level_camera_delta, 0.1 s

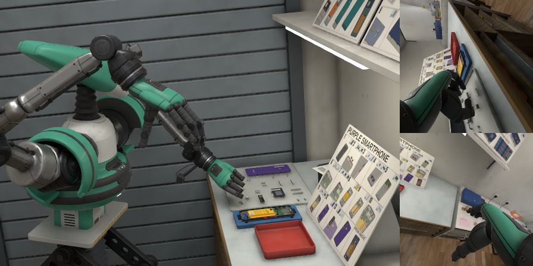R -88 349 1201, 0 100 0, 97 0 -25, 96, tips 15 -12 123, 21 106 124, 4 106 125, -13 107 122, -28 104 102. L 67 766 1949, 68 71 17, -25 0 97, 14, tips 17 -27 106, 17 -67 108, 6 -44 74, -10 -40 66, -22 -39 59. Base. Camera 1650, -2 27 96, 100 9 0

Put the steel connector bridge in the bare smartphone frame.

R500500500 L499500499496501516501t500500500i500500500m500500500r500500500l501500501 B500500500
